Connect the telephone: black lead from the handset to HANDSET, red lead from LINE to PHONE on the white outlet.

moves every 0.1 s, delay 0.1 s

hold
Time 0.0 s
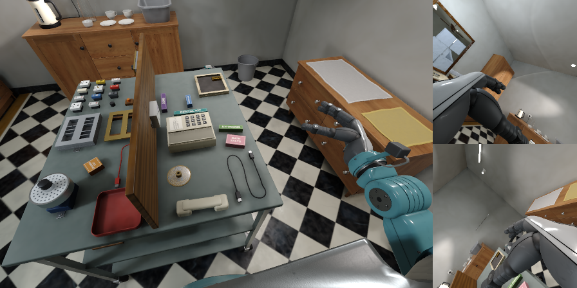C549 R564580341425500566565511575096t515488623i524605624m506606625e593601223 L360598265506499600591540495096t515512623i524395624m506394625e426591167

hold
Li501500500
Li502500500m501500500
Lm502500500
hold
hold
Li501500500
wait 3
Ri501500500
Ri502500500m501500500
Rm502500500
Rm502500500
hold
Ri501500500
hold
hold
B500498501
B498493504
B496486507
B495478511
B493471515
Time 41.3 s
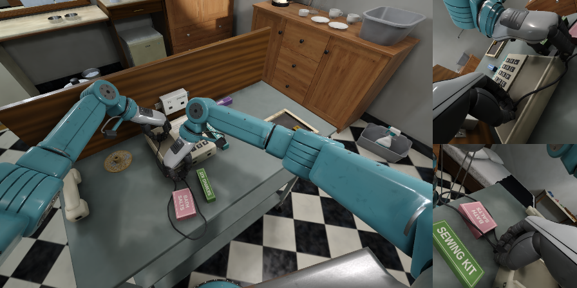C549 R475632331502600498418500443011t517535624i524560625m507560625e551579311 L453622363496599513405501468010t514467625i523443625m506441626e426570282

hold
Rt499519493
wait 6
R498500502500500500500t499512496i499494498m499494497 L495517496
R498501500t500502500i500499500m500499500 L495514497498500502500
R499501499t500499500i500501500m500501500 L495513497
R500501499499500499500t500499500i500502500m500502500 L495511497499500501500
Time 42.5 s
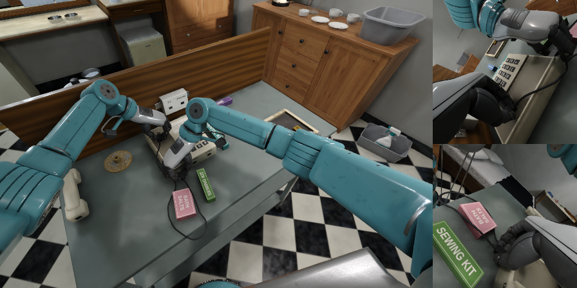C549 R475631330502600498418500443012t516533625i524561626m507560625e551579310 L453622363496599512405500468010t514467625i523443625m506441626e426570282

R501501498499500499500t500499500i500503500m500503500
R502501496501500500500t500498500i500503500m500503500 L496511498
R503501495505500504500t501498499
R504501495510499507500t501498499
R504501495512499508500i500501500e529508496
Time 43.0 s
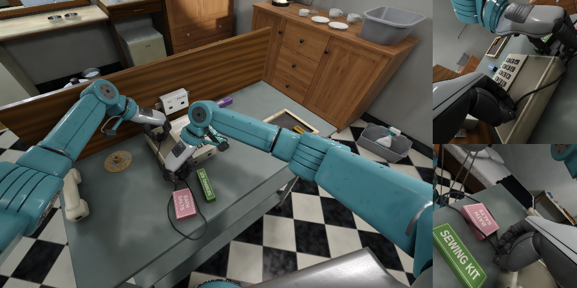C549 R476632329499600502418500443019t516530624i524564626m507564625e554581310 L453622363497599512405501468010t514467625i523442625m506441626e427570282

R503501495512499509500t499499500
R503501495512499509500
R504501495512499509500
R504501495512500509500
R503501495511500508500t499500500m499501500
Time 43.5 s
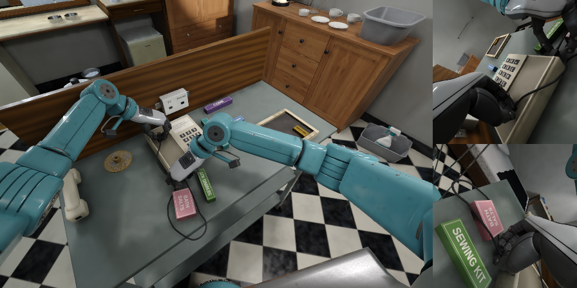C549 R477631326482595525419500442021t516529624i524565626m507564625e569585306 L453622363497599513405501468010t514467625i523442625m506441626e426570282

R501500497507499505500
Lt503477492m499511495
hold
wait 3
R499502501
hold
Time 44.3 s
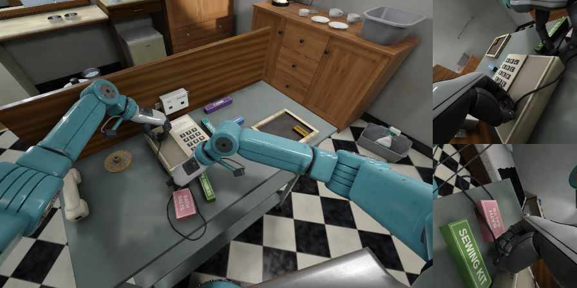C549 R478631325476591533419500442021t515529624i524565626m506565625e574587304 L453622363497599513405501468010t514467625i523442625m506441626e426570282

R499501501
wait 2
Rt503503500i497495500m498506500
Rt503508500m498507500
Ri498494499m498507500
Rt501509500i499493499m499505501
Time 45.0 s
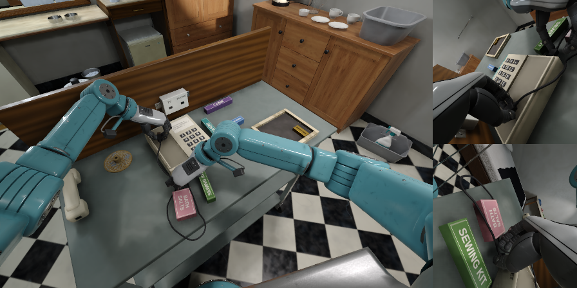C549 R478631325476591533419500441019t517531624i522562626m505569625e574587304 L453622363497599513405501468010t514467625i523442625m506441626e426570282

Rt501509499i500492498m500503500
Rt501511498i499493498
Rt502514496i499494498
Rt502516495i499492497
Rt503516494
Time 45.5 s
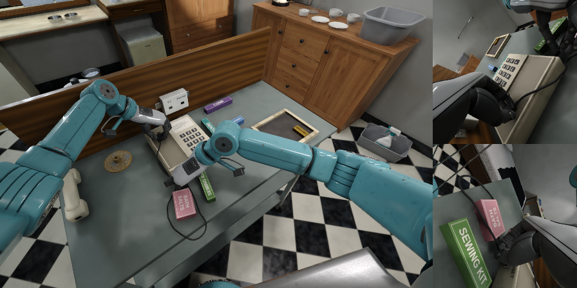C549 R478631325476591533419500442011t518539625i521555625m504574625e574587304 L453622363497599513405501468010t514467625i523442625m506441626e426570282

hold
Ri500491497
hold
Ri500490496
R499501501
R498501503 L495512497
R496500506 L495514496
R495499508501501501500 L495519494498500503500
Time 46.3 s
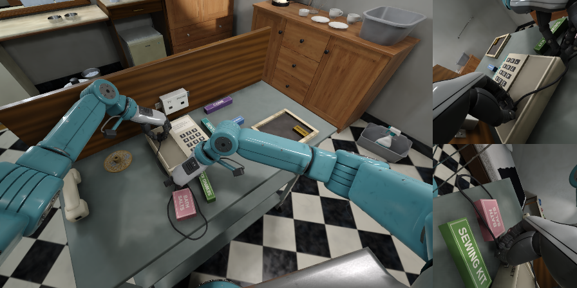C549 R478631326476591533419500442009t519541624i523556625m504574625e574587304 L453622363497599513405501468010t514467625i523442625m506441626e426570282

R494498511 L494522493497500503500
R494498513t498503499i497492497 L495523492
R493498514501502501500t496503498 L495523492496500502500
R492498514502504501500t493503498 L496523491
R493498513502506501500t492505498
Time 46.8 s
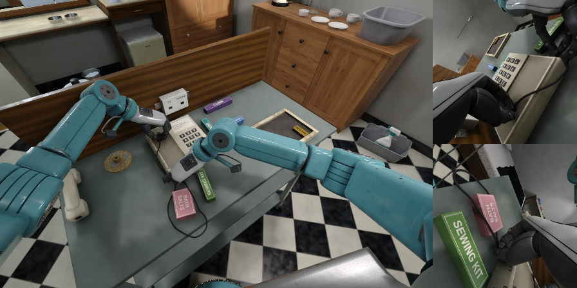C549 R476631329476591533418500443010t523541624i522557625m504574625e571587305 L453622363496599513405500467010t513467625i523443625m506441626e426570282

R494497513502509502500t491508497
R494497512502511502500t490510497
R493497512502513502500
R494498511502510501500
R496499508502499501500 L495523492
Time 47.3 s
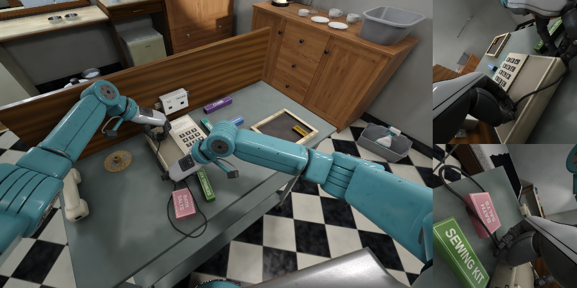C549 R475631329482592536410499455010t521540624i522556625m504574625e572589303 L453622363495599513406500467010t513468625i522443625m506441626e426570282

R498500504502490501500 L494521494
R500500501501486500500 L494516496498501501500
R500501500500488500500t499509497 L495512497
R499501500500493500500t501509497
Rt503509497
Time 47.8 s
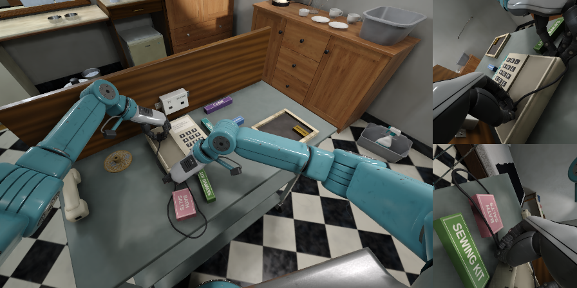C549 R476631328477591534417500443010t519540624i521556625m504574625e572587304 L453622363496599513405501468010t514467625i523443625m506441626e426570282

hold
Rt501508497
Rt494486500i502511500m502492500 L496511497
R500501499t493480500i503516500m502495500 L496508497499500501500
R500500498t492478499i504518500 L496506498
R501498499t496488500i502508501 L497503498
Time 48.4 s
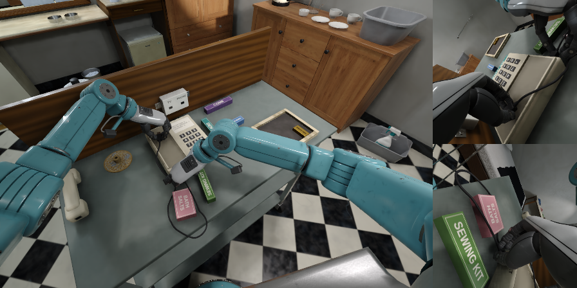C549 R476631327476591533419500442019t517532624i522563625m506569625e573587304 L453622362496599513405500468010t514467625i523442625m506441626e426570282

R502494498t500499500i500500501 L498498499500500501500
R502486497t502504500i499496500 L498491499
R502478497499500499500t502505500 L498481498
R502471499497500498500 L494473496
R500465500496500497500 L487469491
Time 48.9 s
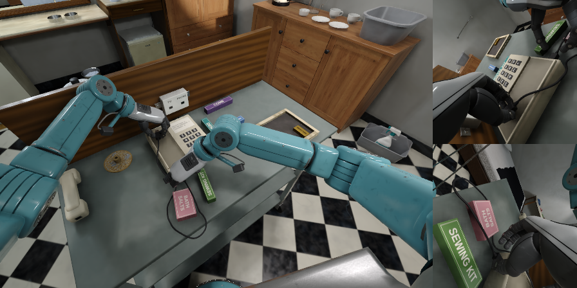C549 R477625326476591533419500442031t515523624i524569625m506569625e574585305 L453618362495599513405500468010t514467625i524442625m506441626e424570281

R499460501495500497500 L477468485
R499460501495500497500 L473473481i498511496
R499469501496500497500 L478480484
R500480500 L486488490
R500492500499500499500 L494495496
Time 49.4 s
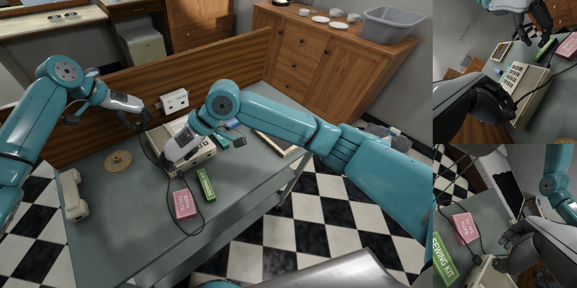C549 R478606326481595526419500442029t515525624i524569625m506569625e571576312 L442603355495599513405500468010t514467625i524442626m506441626e412570276

hold
L500500500
R500500500
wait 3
R501500500
hold
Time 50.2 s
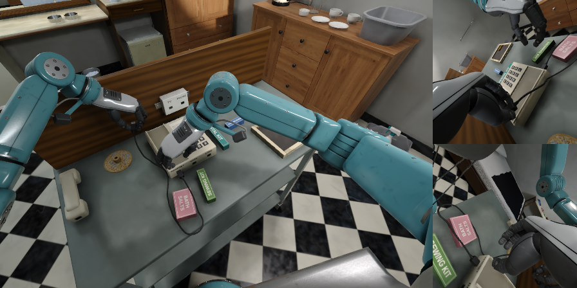C549 R478604326482595525419500442029t515525624i524569625m506569625e570575313 L441601353495599513405500468010t514467625i524442626m506441626e411570275

hold
hold
R498501503499502499500t500494500i500506500m500506500 L498501488500499500500t502478492i498512496e489506490
R496502506498504499500t500491500i500509500m500509500 L497501475500498499500
R495503509497505499500 L495502462499497499500
R495504511496506498500 L495503454499497499500
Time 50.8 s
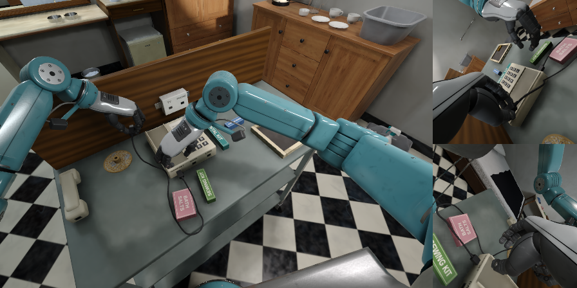C549 R477604327484596524417500444038t515521624i524573625m506574625e569575313 L440602348495599513406500467010t514467625i524442626m506441626e407573270

R494505513495507497500 L494503450499497500500
R492505515495508497500 L493503449499497500500
R491505517495508497500 L493503449499497499500
R492505517495509498500 L494504448499497499500
R492506517495509498500 L493506449498496499500
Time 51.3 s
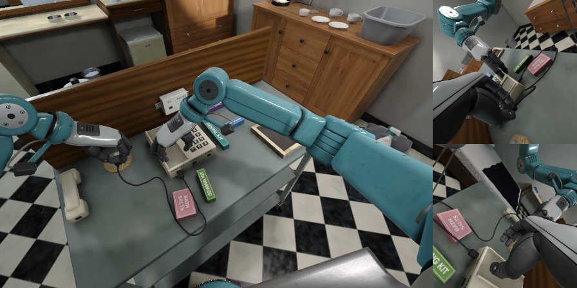C549 R474607334491598517410500455047t515516624i524578625m506578625e562574314 L437603322495599512408500461010t514467625i524442626m506441626e394582249

R492506517495509498500 L490509450498496499500
R492505517494509498500 L487514452499496499500
R493505516494508498500 L486519454499495499500
R494505515495507498500 L484523456498495499500
R494504514496507499500 L483526460498495499500
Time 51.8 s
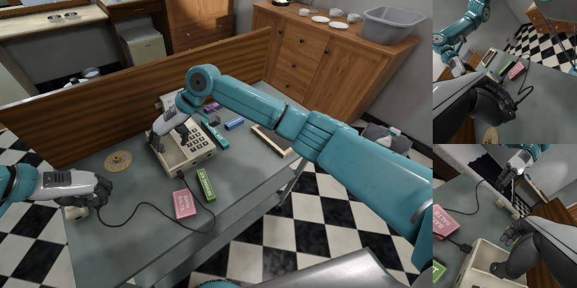C549 R470610343497600507404499471047t515516624i524578625m506578625e554572315 L432609295496599510411501454010t514467625i524442626m506441626e383581220

R495503511497506499500 L480530471499496500500
R496503508498505499500 L479532482499498500500
R497503507498504499500 L481527493499499500500
R498502505 L486519501
R499501503499501500500 L493511503
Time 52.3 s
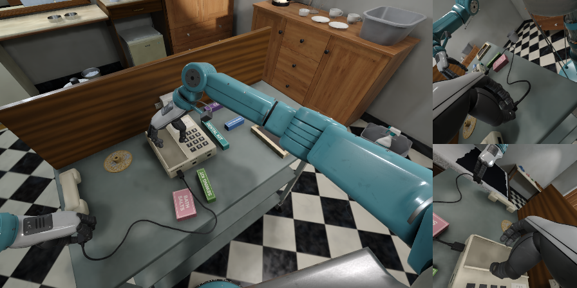C549 R467612348500600500402500481047t515516624i524578625m506578625e548569315 L422624282496600508414501448010t514467625i524442626m506441626e380573200

hold
hold
hold
L501500501
L502500502 B500501502
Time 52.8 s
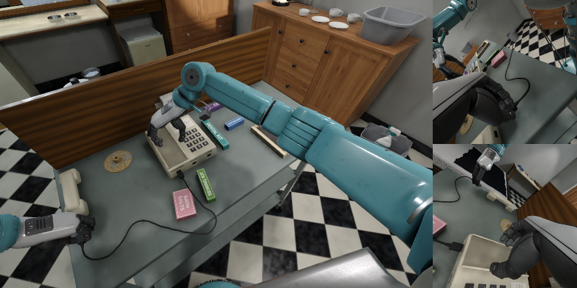C549 R467612349500600500402500482047t515516624i524578625m506578625e547569315 L420627283496600508414501448010t514467625i524442626m506441626e381574201

L503500503500501500500 B500502504
L504500505 B499502506
L506500506500502500500 B499503508
L509499507500502500500 B499504510
L510500509500502500500 B500504511
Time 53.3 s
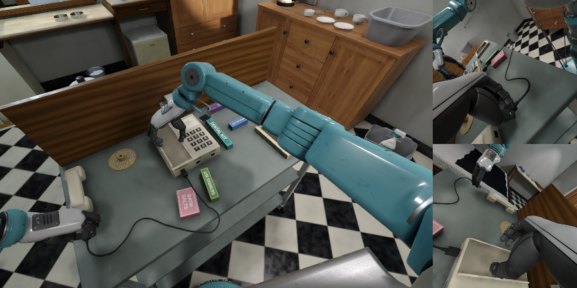C549 R467612349500600500402500482047t515516624i524578625m506578625e548569315 L422627285496600508413501450010t514467625i524442626m506441626e382577204

L511500510500503500500 B500505513
L513500511500503500500 B499506515
L514500512500503500500 B499506517
L515500512500504500500 B499506518
L516500513500504500500t502478492i498512495m500510496 B499507519
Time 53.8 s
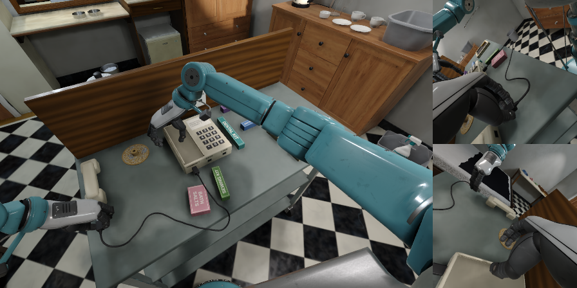C549 R467612349500600500402500482047t515516624i524578625m506578625e548569315 L429627291496600508411501455010t514467625i524442626m506441626e385583212

L518500514500504500500 B498507520
L519500514500504499500 B498508521
L520500514501505500500 B499508522
L520500514500505500500 B499508523
L521500515500505500500 B498508523
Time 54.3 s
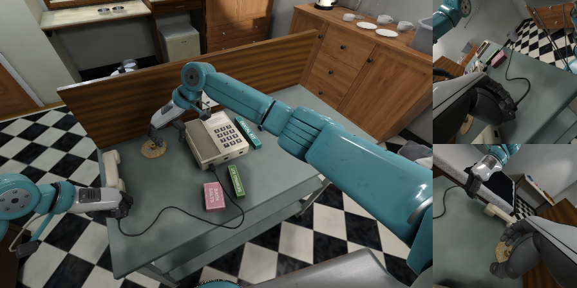C549 R467612349500600500402500482047t515516624i524578625m506578625e549569315 L439627299497600509407501463010t514467625i524443625m507441626e390589224

L522499514500504500500 B498508523
L522499513501504500500 B499509524
L522500513500505500500 B499509524
L522501513500505500500 B498508523
L522500512500505500500 B498508522
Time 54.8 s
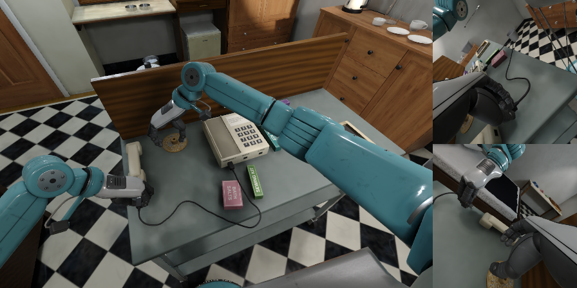C549 R467612349500600500402500482047t515516624i524578625m506578625e549569315 L451627306498600509404501471010t514467625i524443625m507441626e398593235

L522499510500505500500 B499508522
L521500510500504499500 B499508521
L520500510500504499500 B499507520
L519499509501504500500 B499507519
L519500508501504500500 B499506518
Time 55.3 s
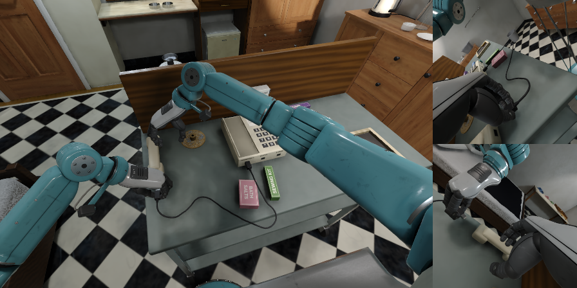C549 R467612349500600500402500482047t515516624i524578625m506578625e549569315 L462627312499600509402501479010t514467625i524443625m507441626e405595245

L517500508500503500500 B499506517
L515500506500503500500 B499505515
L513500505500503500500 B499505513
L512500504500502500500 B499504511
L510500504500502500500 B499504510
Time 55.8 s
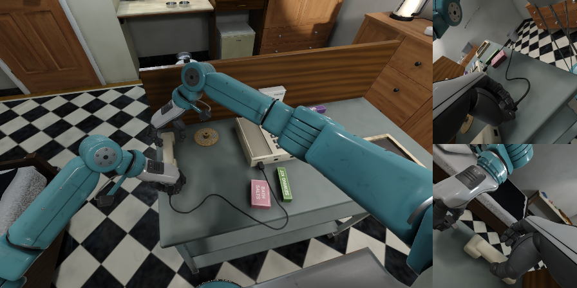C549 R467612349500600500402500482047t515516624i524578625m506578625e548569315 L470627316500600509401501485010t514467625i524443625m507441626e411595252

L508500504 B500503508
L506500502500501500500 B500502506
L504500501t504478492i497512495m499511495 B500501504
hold
hold
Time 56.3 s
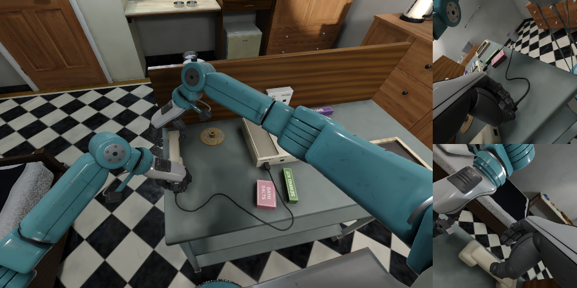C549 R467612349500600500402500482047t515516624i524578625m506578625e547569315 L474627317500600509401501487010t514467625i524443625m506441626e413595254

R500511500500501500500
R501523501500502500500
R501527501500502500500
R501525500
R500522500501501500500
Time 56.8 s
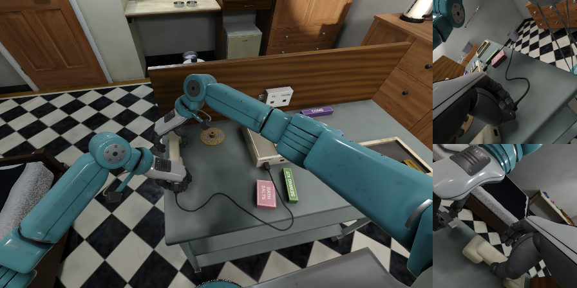C549 R467621349500600499401500484047t515516624i524578625m506578625e547572313 L474627317500600509401501487010t514467625i523442625m506441626e413595254

R500519500
R500516500
R500514500
R500509500
hold
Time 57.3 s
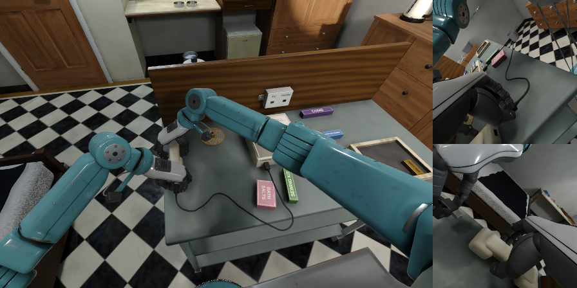C549 R467630349500600500401500485047t515516624i524578625m506578625e545576311 L474627317500600509401501487010t514467625i523442625m506441626e413595254

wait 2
Rt505510501i498495501m498505500
hold
Rt504510501i498495501
Ri499493500
Rt501504499i499493499
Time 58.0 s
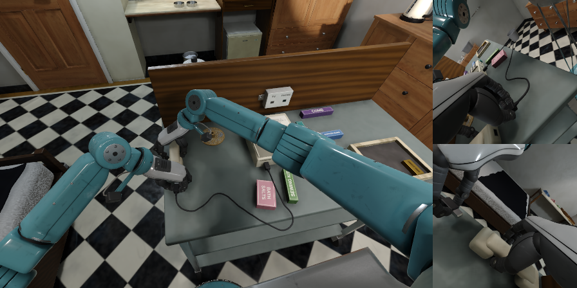C549 R467630349500600500401500485039t519524625i522573626m504582625e545576311 L474627317500600509401501487010t514467625i523442625m506441626e413595254

Rt501505499i499491499
Ri499491498
Ri500491498
Rt501507498
hold
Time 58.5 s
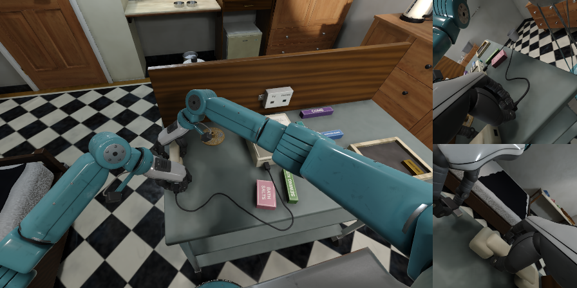C549 R467630349500600500401500485036t520525625i521569626m504583625e545576311 L474627317500600509401501487010t514467625i523442625m506441626e413595254

Rt501508498
hold
L500500502
L498500511500499500500
L496501520
L495504521500499499500
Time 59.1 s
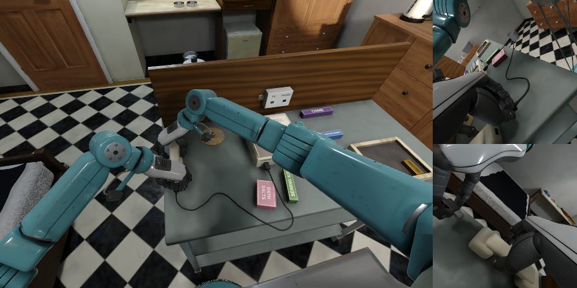C549 R467630349500600500401500485036t520525625i522569626m504583625e545576311 L474627319500600509401501486010t514467625i523442625m506441626e414594255

L496507516500499499500
L498509509
L499510505
L500508502
hold
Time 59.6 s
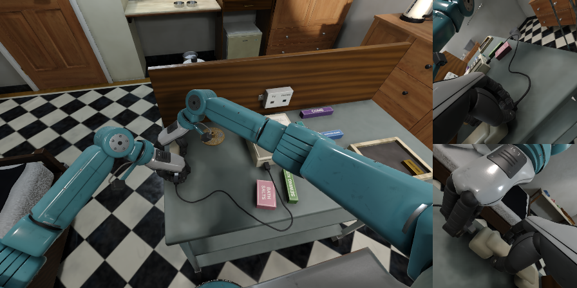C549 R467630349500600500401500485036t520525625i522569626m504583625e545576311 L472631326501600509401502485010t514467625i523442625m506441626e416593259

hold
hold
L499499501
L498498502
L498498503
L499499503t502479493
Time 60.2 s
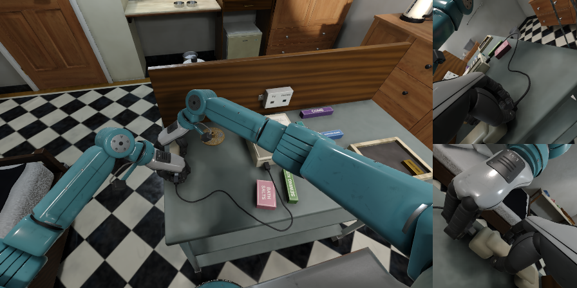C549 R467630349500600500401500485036t520525625i522569626m504583625e545576311 L472631327500600509401502485010t514467625i523442625m506441626e416593259

L500500504
R500500499 L500500504
R500500498 L499499504
L499499505
L499499504501499500500
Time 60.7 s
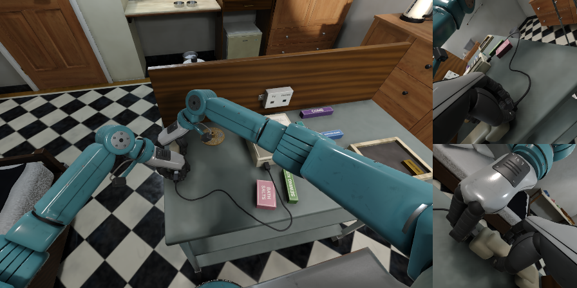C549 R467630349500600501401500485036t519525625i521569626m504583625e546576311 L471631328501600509401502485010t514467625i523443625m506441626e417592260

R500500498499500500500
R500500498
hold
L499500502
R500500498 L499500503
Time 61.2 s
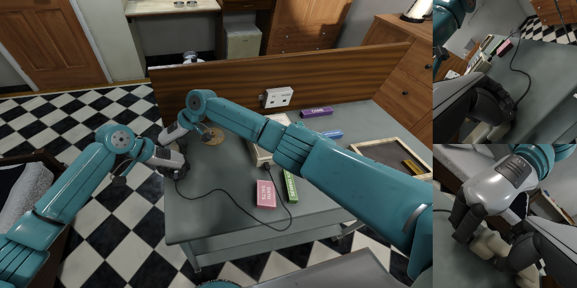C549 R467630349500600500401500485036t518525625i521569626m504583625e546576311 L471631329501600509401502485010t514467625i523443625m506441626e417592260

R500500497 L499499504500500501500
L499499504500500503500
R500500497 L499499504500499504500
R500501496 L498499504501499498500
R500501496 L497499503502500492500
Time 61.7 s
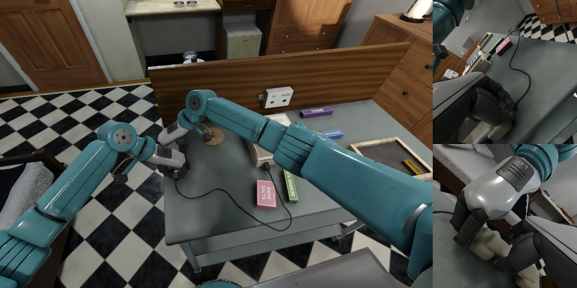C549 R467630349500600500401500485036t517525625i521569626m504583625e546576311 L471631330497600509401499484010t515467625i524442625m506442626e418591262

R500501496 L497499503502500496500
R500501496 L498499504501499502500
L499499504501499504500
Rt504502500 L499499504501500502500
Rt507504500
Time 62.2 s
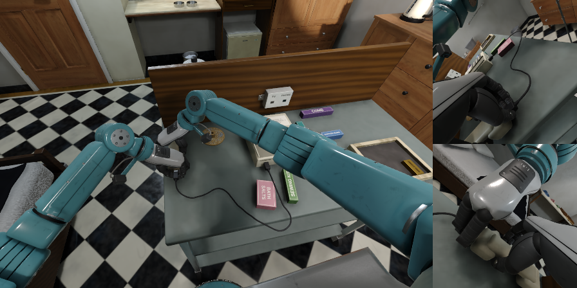C549 R467630348500600501401500485036t517525624i521570626m504583625e546577311 L471631330501600510401502484010t515467625i524442625m506442626e417592261

Rt508506500
Rt508510499 L498499503t500484494i498510496m500508496
R501501498t508513498 L499500502t500494499i499503499m500503499
R500501500t508512498 L500501501500500500500t500501500i500499500m500499500
R500500500 L500501500t500501500i500498500
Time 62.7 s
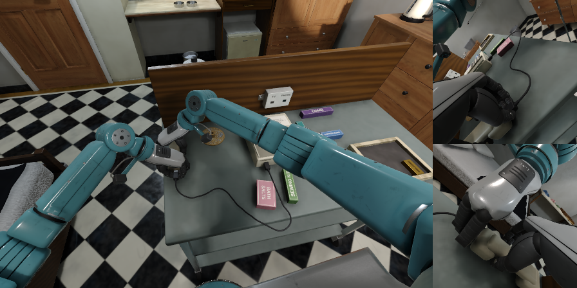C549 R468630348500600500401500485036t519525625i521569626m504583625e546577311 L471631330500600510401502485011t515468625i524442625m507441626e417592261

R499500501 L501501499t499501500i500498500m499498500
L501500497t499501500i500497500m500497500
L501500495501500500500t499504499i500495500m500493500
L501501493506500501500t500502499m500495500
L502502492511499502500
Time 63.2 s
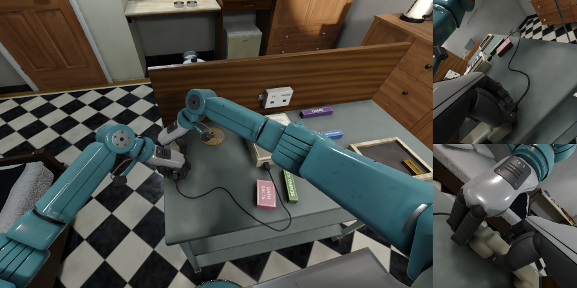C549 R467630349500600500401500484036t523525626i522570626m504583625e545576311 L471631329500599510401502485019t515472625i524438625m506438626e417592260

L502502491513499503500t500499499m500500499
L502502492514500503500t500498499
L502502492514500503500t500497499
L502501492514500503500
L501500495
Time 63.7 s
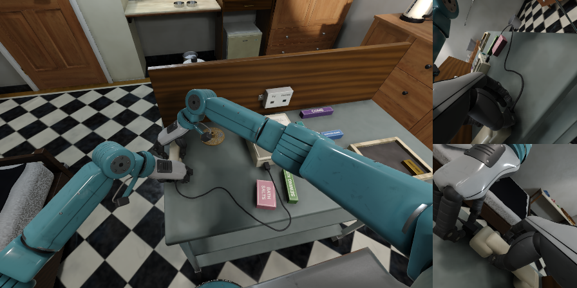C549 R467630349500600500401500484036t524526626i522570626m504583625e545576311 L472632326495594533401500484023t515473624i524435625m506435625e413597250

L501500498503500500500t501497500
R500500501
hold
hold
Lt506502500i498505500m498493500
Lt507493501
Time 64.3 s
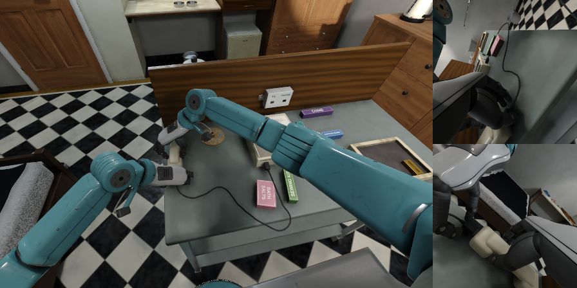C549 R467630349500600500401500484036t524526626i522570626m504583625e545576311 L472632325494591540401500484021t515471624i524435625m506435625e412598246

Lt508493501i498505500m498493500
Lt501493500i499507498m499495500
Lt498495499i499508498
Lt494496499i499508498
Lt493497499i500506498
